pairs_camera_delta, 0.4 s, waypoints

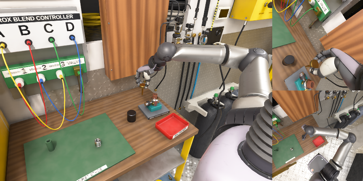R 30 -25 727, -2 84 54, -71 -39 59, 24, tips 13 21 104, 20 57 105, 5 57 105, -8 36 47. Base. Camera 553, 3 -84 -54

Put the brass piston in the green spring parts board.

position x=-98 y=+39 z=-46 rotation rx=+0.1 ry=-5.9 rz=-3.1 grip=-15 thumb thumb_x=+1 thumb_y=+11 thumb_z=-2 index index_x=-1 index_y=-6 index_z=-1 middle middle_x=+0 middle_y=-5 middle_z=-2 ring ring_x=-1 ring_y=+0 ring_z=+0 | base forward=+0 left=+0 turn_left=+0.0
